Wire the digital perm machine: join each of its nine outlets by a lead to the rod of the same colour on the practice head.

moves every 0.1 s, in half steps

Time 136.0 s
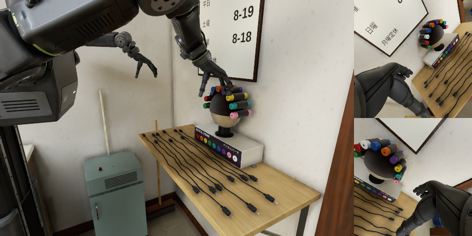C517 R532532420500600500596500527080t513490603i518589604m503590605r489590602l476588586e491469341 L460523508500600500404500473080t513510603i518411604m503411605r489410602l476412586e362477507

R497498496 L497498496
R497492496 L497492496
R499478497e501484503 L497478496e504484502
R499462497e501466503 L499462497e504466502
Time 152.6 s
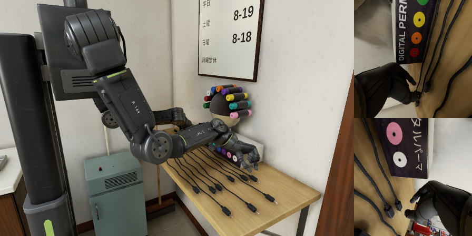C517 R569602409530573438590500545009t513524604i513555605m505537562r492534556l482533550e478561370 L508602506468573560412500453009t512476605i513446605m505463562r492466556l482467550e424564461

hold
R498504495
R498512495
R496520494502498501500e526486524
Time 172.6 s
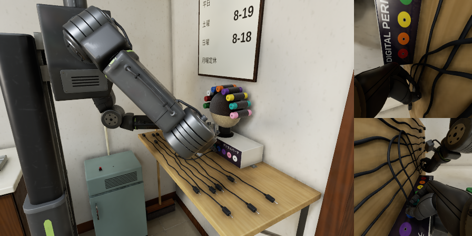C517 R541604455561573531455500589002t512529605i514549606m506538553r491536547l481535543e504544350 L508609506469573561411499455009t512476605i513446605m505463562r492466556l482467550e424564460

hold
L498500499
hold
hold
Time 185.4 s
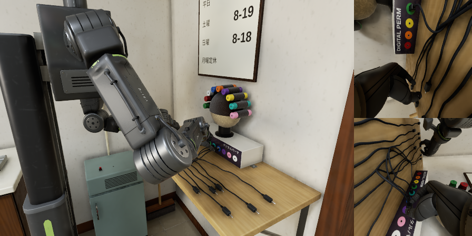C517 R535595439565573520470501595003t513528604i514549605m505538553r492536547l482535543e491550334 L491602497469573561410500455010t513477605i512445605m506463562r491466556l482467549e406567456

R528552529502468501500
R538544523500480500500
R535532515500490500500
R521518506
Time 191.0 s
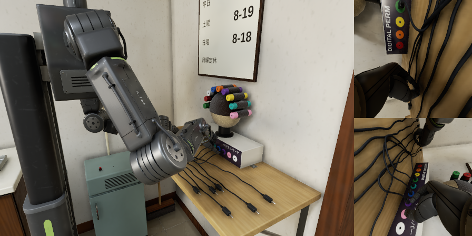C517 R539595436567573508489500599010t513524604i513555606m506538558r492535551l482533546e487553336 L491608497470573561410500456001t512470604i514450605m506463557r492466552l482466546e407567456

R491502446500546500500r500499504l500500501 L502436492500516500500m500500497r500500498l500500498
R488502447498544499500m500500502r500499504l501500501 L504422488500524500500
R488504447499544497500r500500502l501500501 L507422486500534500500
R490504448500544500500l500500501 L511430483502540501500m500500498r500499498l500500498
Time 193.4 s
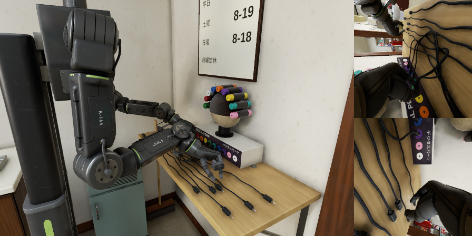C517 R533601397531573439589500546009t513524605i513555606m506537562r492534556l482533550e448567352 L519599474559573534450500587002t512470604i514450605m506462553r492464547l482465542e412553499

L538540505499520502500
L530530503
L516516499500506500500
hold
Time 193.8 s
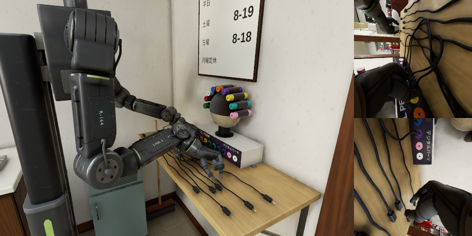C517 R533601397531573439589500546009t513524605i513555606m506537562r492534556l482533550e447566352 L525604477561573530455500590002t512470604i514450605m506462553r492464547l482465542e420549503

hold
L492500485499502502500
Lt503490497
L495500484
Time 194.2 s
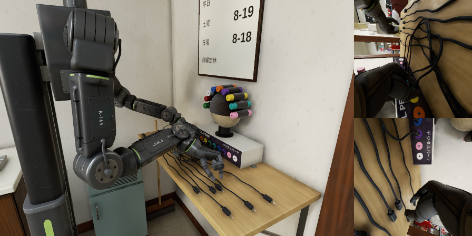C517 R533601397531573439589500546009t513524605i513555606m506537562r492534556l482533550e447566352 L525604477561573530456500590002t513471604i514450605m506462553r492464547l482465542e421548503

hold
hold
R499504493
R502504492
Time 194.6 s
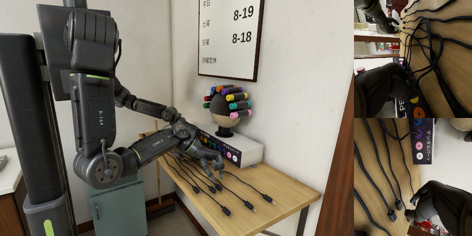C517 R533602397531573439589500546009t513524605i513555606m506537562r492534556l482533550e447566352 L525604477561573530456500590002t514471604i514450605m506462553r492464547l482465542e421548503

hold
hold
hold
R497512496 L493498488
R496522496500502500500 L493496488
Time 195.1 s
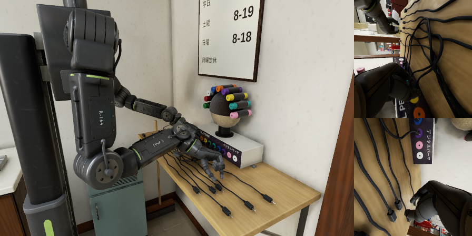C517 R534602397531573439589500546009t513524605i513555606m506537562r492534556l482533550e448566352 L525604477561573530456500590002t514471604i514450605m506462553r492464547l482465542e421548503

R496532496 L495496488
R497534496 L499498488
R497532496 L501498489
R499526497 L504498488
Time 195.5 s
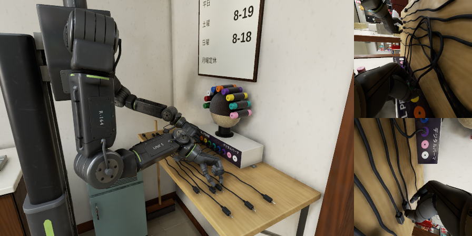C517 R533607397531573439589500545009t513524605i513555606m506537562r492534556l482533550e448567352 L526603478561573530456500590002t514471604i514450605m506462553r492464547l482465542e421548503

R498518495 L504498491
R498510495t500499500 L503498490
L503498490
L502498487
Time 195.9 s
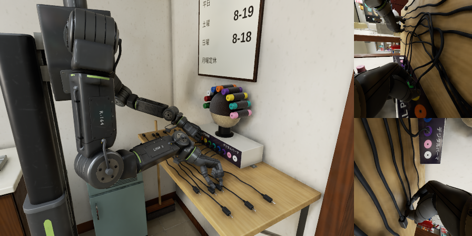C517 R533609397531573439589500545009t512524604i513555606m506537562r492534556l482533550e448567352 L527603479561573530456500590002t514471604i514450605m506462553r492464547l482465542e423547504

hold
Lt500490496
L497500487
hold
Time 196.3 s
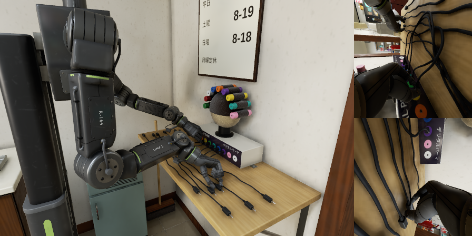C517 R533609397531573439589500545010t512523605i513555606m506537562r492534556l482533550e448567352 L528603479561573530456500590002t514471604i514450605m506462553r492464547l482465542e424547504

hold
hold
L499500488t500487496i502514495l500500501
L503500490t501477491i504523489m500500501r500500501
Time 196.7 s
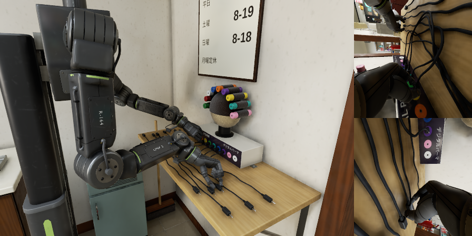C517 R533609397531573439589500545010t512523605i513555606m506537562r492534556l482533550e448567352 L528603479561574530456500590002t514471604i514450605m506462553r492464547l482465542e424546504

L505498494t503470485i506530483
L505498494503502499500r499500500
L506498496t503469484
L508498497m500500499
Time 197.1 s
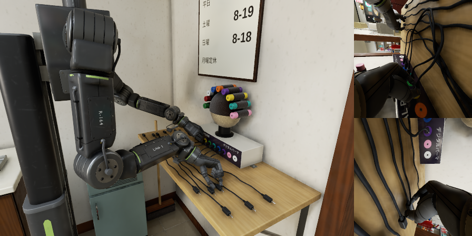C517 R533609397531573439589500545010t512523605i513555606m506537562r492534556l482533550e448567352 L529603479561574530456500590001t514470604i513451605m506462553r491464548l482465543e425546504

L510498498r500500499
L512498499
hold
hold
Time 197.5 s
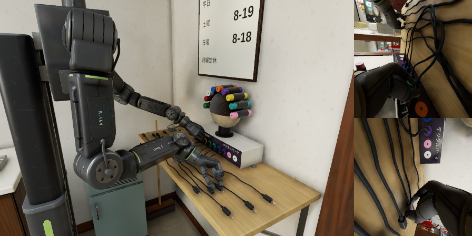C517 R533609397531573439589500545010t512523605i513555606m506537562r492534556l482533550e448567353 L530603480560574529456501590000t515469604i513450605m506462553r491464547l481465543e427545504

L504498496505504498500
Lt501471485l500500499
hold
Lt502470483
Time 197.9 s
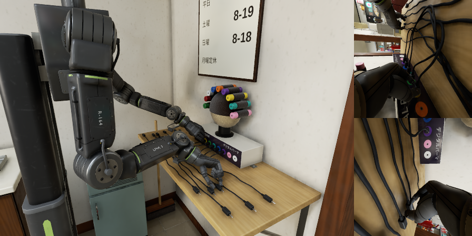C517 R533609397531573439589500545010t512523605i513555606m506537562r492534556l482533550e448567353 L530603480561574529456501590000t515469604i513450605m506462553r491464547l481465542e427544505

Rt500503500i500495500 Lt501476489i504523489
R501506498t500505500i500493500 L500498491t500492497i501508497
R501508498t500505500i500493500 L495500487504500497500t500501500i499500500
Rt500505500i501492499 L493500483t499502500i499500500
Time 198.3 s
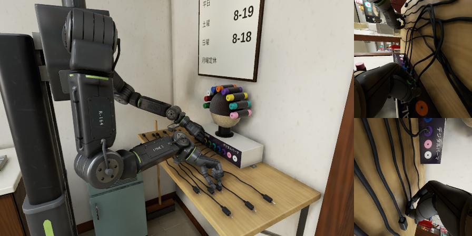C517 R533610397531573439589500545004t512526605i513550606m506537562r492534556l482533550e448567353 L531603480561573530456500590002t516470604i513448605m506462553r491464547l481465542e427545504

Rt501502500i501496499 L487498478500500500500t499503500i500500499
Rt501507497i501493497m500500499r500500499l500500499 L476482472499494502500t499503500i500499499
Rt503513496i502490496m500500497r500500497l500500498 L461468470499488502500t499503500i500498500
Rt503513496i502489496 L448460474500476500500t500502500i500498500
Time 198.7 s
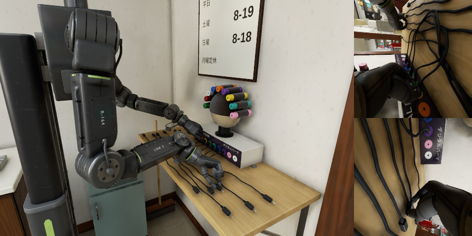C517 R534610397531573439589500545002t512527604i513548606m506537560r492534554l482533549e448567353 L527600478559574533451500587006t515473604i513446605m506462552r491464547l481465542e422548503

Rt502512496m500500497l500500498 L441466484503466499500t499503500i500499500m500501503r500500501l501501502
R498502495i502488496m500500497r500500498l500500498 L439478497503460499500m500501505r500502505l501502504
R500498496r500500498 L440490504502456501500t498502500m499500506r500501504l500501503
R500482496500498500500m500500497r500500498l501501498 L442498509500456500500m500502504l500501505
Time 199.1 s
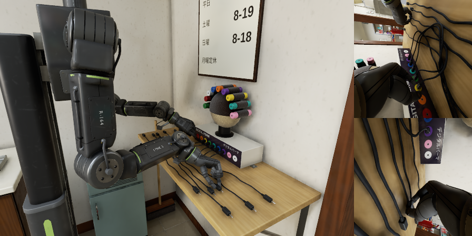C517 R533609397531573439589500545002t513528604i514548606m506537557r492534552l482534546e448567353 L516596479550574546432500573009t514476604i513445605m505463558r491465551l482467546e409556495

R499462497500492500500 L443502512500456500500t499501501i500500501m500501504r500502503
R498440499500484500500m500500498r500500498l500501498 L443502512503456499500m500501503r500502503l501501503
R496426503500476500500t502511497m500500498r500500498 L444504510503456499500l501500501
R498424508500468500500 L444504510502456501500r500500502l501500501
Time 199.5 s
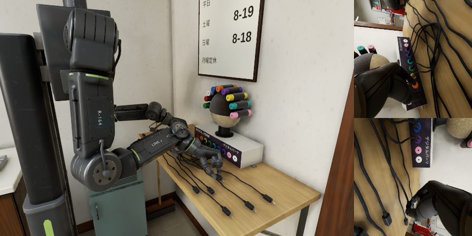C517 R533598398537573443584500555002t513528604i514548606m506537554r492534549l482535544e447566349 L506596483536573558415500553009t513477605i513445606m505464561r491467554l482467549e399562484

R500430513500460500500m500501498r500501498l500500498 L443504512502456501500m500499501
R501438516500458500500 L445504513502456501500l500500501
R502446519500456500500 L445504513502456501500m500499501r500499501
R501460521502456501500 L445502511502456501500
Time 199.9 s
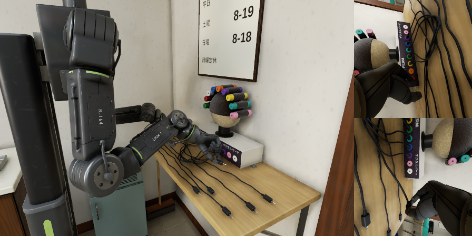C517 R534587402551573454567500574003t513527604i514548606m506538553r492534548l482535543e451565341 L496596486519574565404500528010t513477605i513445606m505464562r492466555l482467550e391564472

R501474525502456501500r500501499 L443504512502456501500
R499490529500456500500 L443504512502456501500
R500502531500456500500 L443504512502456501500e493502474
R501508534502456501500 L445504513502456501500e497500492
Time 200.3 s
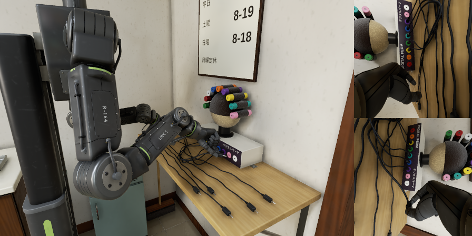C517 R534584409561573469544501590003t513527604i514548606m506538553r492535547l482535543e457562334 L485596489501574568400500501010t513477605i513445606m505463562r492466555l482467550e386565461

R503510535502456501500 L446504514502456501500e501500494
R503512535502456501500 L446504514502456501500e504500487
R504512533502456501500 L446504514502456501500
R502514532502456501500 L451510514502458501500
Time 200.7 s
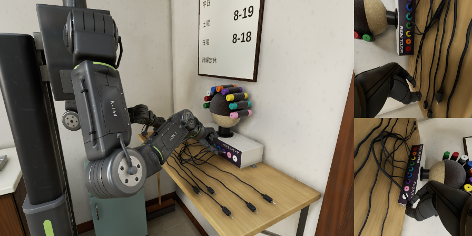C517 R535586417567573487518501598003t513527604i514548606m506538553r492535547l482535543e466558329 L475596493483573566403500475010t513477605i513445606m505463562r492466555l482467550e384565456

R502516532502456501500 L457518510502460501500
R504522533502456501500 L473530505502468501500
R506528532502456501500 L487538500500476500500
R509534531500456500500 L497530496500486500500
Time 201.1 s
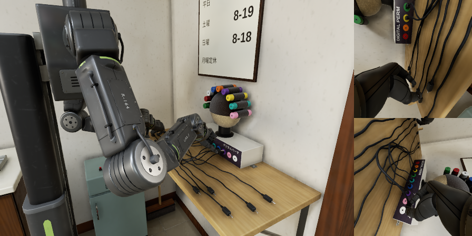C517 R536589424568573506491500600003t513527604i514548606m506538553r492535547l482535543e477553326 L471601494471573561410500457010t513477605i513445606m505463562r492466555l482467550e385565450

R511538532500456500500
R513544533502456501500 L500506496
R517546533502458501500
R529548532502464501500
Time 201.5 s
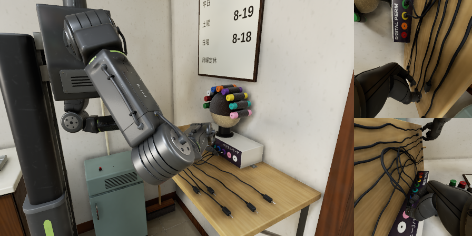C517 R538597432564573524465500594003t513527604i514548606m506538553r492535547l482535543e490547328 L471602494470573561411500455010t513477605i513445606m505463562r492466555l482467550e386565449

R539548528502474501500
R543540521500484500500
R536530513500490500500
R520516505
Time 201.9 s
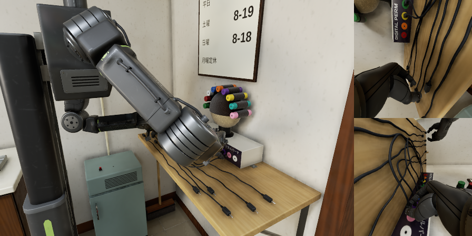C517 R545603437561573530455500590003t513527604i514548606m506538553r492535547l482535543e502541335 L471602494470573561410500455010t513477605i513445606m505463562r492466555l482467550e386565449

hold
R499502497
hold
hold
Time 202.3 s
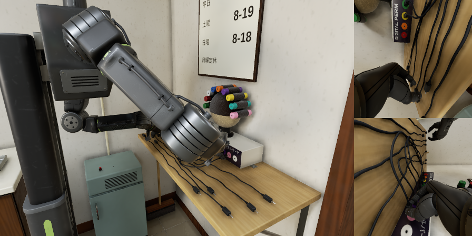C517 R546603437561573531455500589003t513527604i514548606m506538553r492535547l482535543e504539336 L471602494470573561410500455010t513477605i513445606m505463562r492466555l482467550e386565449

R498500499 L498512495
R499500502 L498522495
R499500502 L496530494
R501500503 L496532494
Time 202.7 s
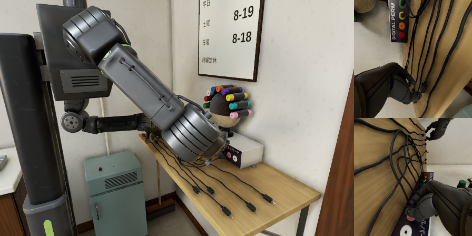C517 R546603438561573531455500589003t513527604i514548606m506538553r492535547l482535543e504539337 L471605494470573561410500455010t513477605i513445606m505463562r492466555l482467550e386565449

R504500502 L498532495
R506500501 L500526496
R506500501 L499516497
R506500501 L497508496499502502500
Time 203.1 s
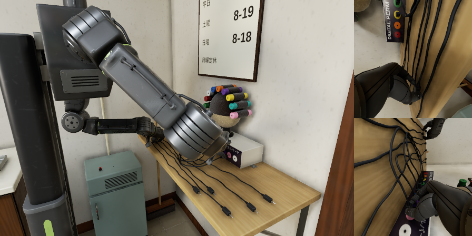C517 R548603438561573531455500589003t513527604i514548606m506538553r492535547l482535543e505539338 L471609494470573561410500455010t513477605i513445606m505463562r492466555l482467550e387565449

R506502501 L498504495
R509502500
hold
hold
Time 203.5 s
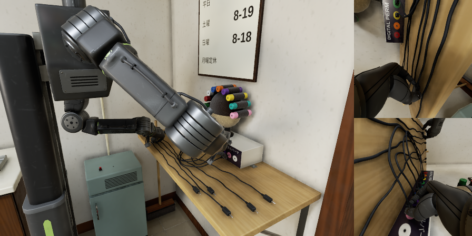C517 R548603439561573531455500589003t515527604i514548606m506538553r492535547l482535543e506538339 L470609494470573561410499456010t513477605i513445606m505463562r492466555l482467550e387565449

hold
hold
hold
R508502497t501520492i503481491m500500501r499501501l500500501 L499502497
R512502499t502530486i505471484
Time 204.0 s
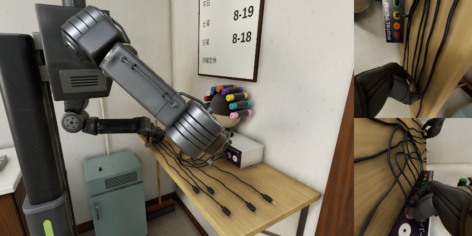C517 R549603439561573531455500589002t515528604i514548606m506538553r492535547l482535543e506538339 L470609494470573561410499456010t513477605i513445606m505463562r492466555l482467550e387565449

R513500500t502532483i506469481r500501500
R513500500m500500499
R516500499r500500499l500500499
R518500500
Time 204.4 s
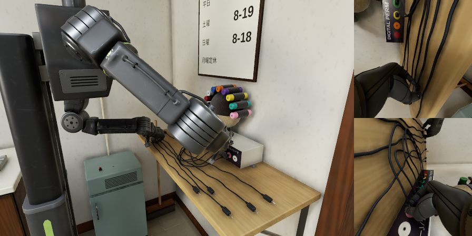C517 R550603439560573531455500589001t515529604i514548606m506538553r492536547l482535543e508537340 L470609494470573561410499456010t513477605i513445606m505463562r492466555l482467550e387565449

R521502502
R523500503
Rt501529485i506467480
hold
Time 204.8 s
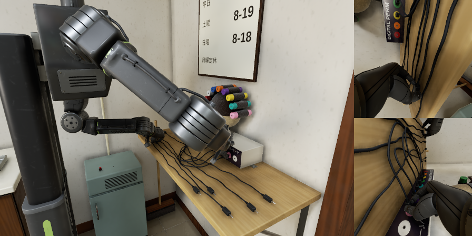C517 R551603439560574531454500589000t518531603i514549606m506538553r491536547l481535543e509536342 L470609494470573561410500456010t513477605i513445606m505463562r492466555l482467550e387565449

R517502502
hold
hold
R506504496t498523490i504474487
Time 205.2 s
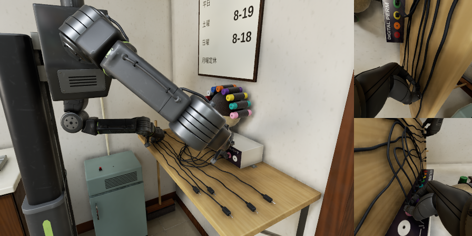C517 R551603440560574531454500589000t519530603i514549606m506538553r491536547l481535543e509536342 L470609494470573561410500456010t513477605i513445606m505463562r492466555l482467550e387565449

R499504493t499508498i501490497
R495504493t500499500i500501500
R493504492t500499500i500501500
R484506488
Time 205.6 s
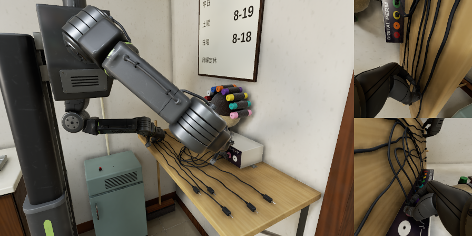C517 R551604439561573531455500589003t518528604i514551606m506538553r491536547l481535543e508537340 L471609494470573561410499456010t513477605i513445606m505463562r492466555l482467550e387565449

R473504482 Lt500499499
R467504481
R472502484
R481502488i500498499
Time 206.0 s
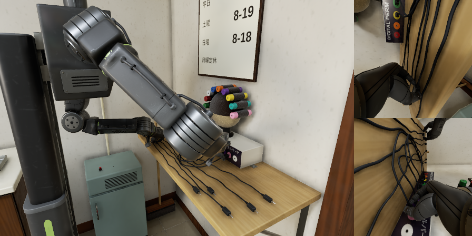C517 R546604437561573530455500589003t518529604i514551606m506538553r491536547l481535543e504539337 L471609494470573561410499456009t513476604i513445606m505463562r492466555l482467550e387565449

Rt499501500i500500499m500500502r500499502l500499502
Rt497500501m500500504r500499503
Rt495500501i499501500m500499503r500497504l501499505
Rm500499506r500499505
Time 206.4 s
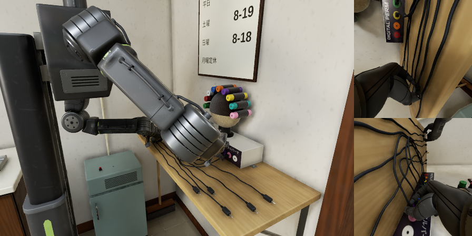C517 R546604437561573531455500589003t516529604i514551605m506538556r492534550l481534545e504539336 L471609494470573561410499456009t513476604i513445606m505463562r492466555l482467550e387565449

Rm499500504l501500502
Ri500499500r500501503l500500501
R497500496t499500500m500500502r500500502l500500501
R496500498m500500502r500500502
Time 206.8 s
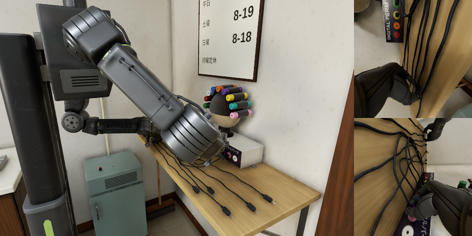C517 R546604437561573531455500589002t513529605i513550605m505537560r492534554l482533548e504539336 L471609494470573561410499456009t513476604i513445606m505463562r492466555l482467550e387565449

Rl500500501
Rm500500502l500500501
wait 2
R497500496t500502500i500499500l501499501
R499500497t501512496i502489496m500500499r500500499l501500500
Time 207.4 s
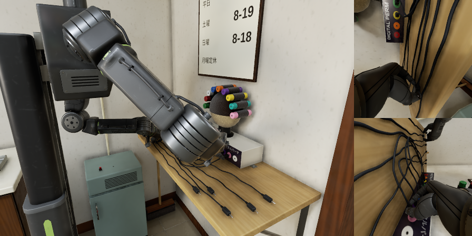C517 R545604437561573531455500589001t513530605i513550605m505537562r492534555l482533550e504540336 L471609494470573561410499456009t513476604i513445606m505463562r492466555l482467550e387565449

R501500498t500502500i500498500m500499500r500499500l501500501
R503500499t501510496i502491496m500500499r500500499l500500499
R506500501t502521490i503480490m500500497r500500498l500500498
R511498501t503529484i505472484m500500497
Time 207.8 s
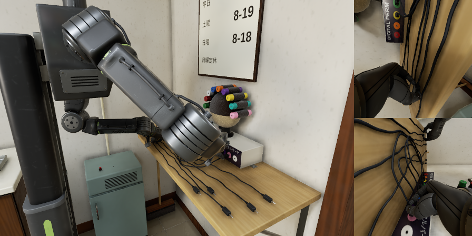C517 R546604437561573530455500589000t514533603i515546604m505537560r492534554l482533548e504539337 L470609494470573561410499456009t513476604i513445606m505463562r492466555l482467550e387565449

R513498502t503530484i505472483m500500497r500500498l501500498
R516498504t503531482i505471481m500500497r500500498l501500498
R517500506t503529484i505472483r500500498
R521500508t503527486i505474485m500500497r500500498l500500498
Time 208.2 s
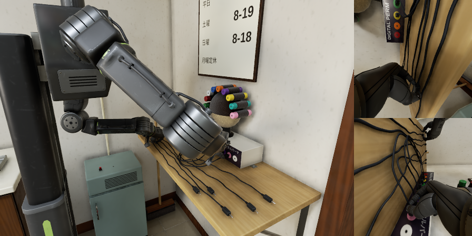C517 R546603437560574530455500589000t514534603i515546604m505537557r492534551l483533546e505538338 L470609493470573561410500456009t513476604i513445606m505463562r492466555l482467550e387565449

R525500508t502524488i504476487r500500498l500500498
R527500509t502523489i504477488m500500498r500500498
Rt502521490i504479490m500500498r500500498l500501498
Rt501520491i503480490m500500498r500501498
